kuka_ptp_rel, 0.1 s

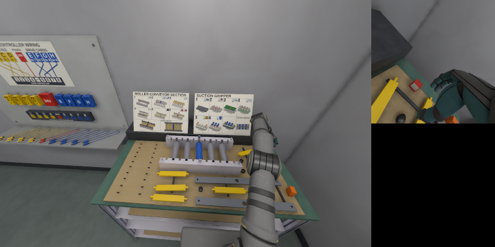R joints 17 58 -6 42 -32 72 79, 582 -294 156, -3 0 -100, -3 -100 0, 52, tips 13 7 104, 18 71 105, 3 71 105. Torso joints 578. Base. Camera 27 161 715, 80 5 -60, 6 -100 0

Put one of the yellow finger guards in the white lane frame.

PTP_REL {A1 -0.01, A2 -0.21, A3 -0.01, A4 0.32, A5 -0.01, A6 -0.12, A7 0.06}
GRIP(51.8)
SET_base({forward -0.1, left -19.1, turn_left -0.08})
